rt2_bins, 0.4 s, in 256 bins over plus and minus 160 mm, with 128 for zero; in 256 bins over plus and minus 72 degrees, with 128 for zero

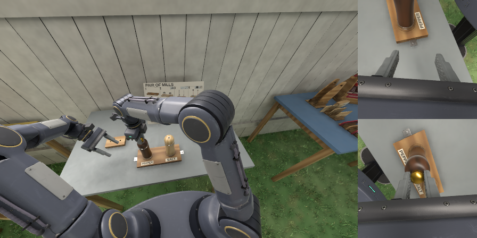R 408 126 189, 0 0 -100, 96 -29 0, 23. L 419 287 127, -23 -67 -70, -95 32 0, 67. Base. Camera 52 -10 696, 67 -11 -73, -15 -99 0

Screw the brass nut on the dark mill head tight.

0 128 128 128 128 128 124 176 128 128 128 128 128 128 100 128 128 128
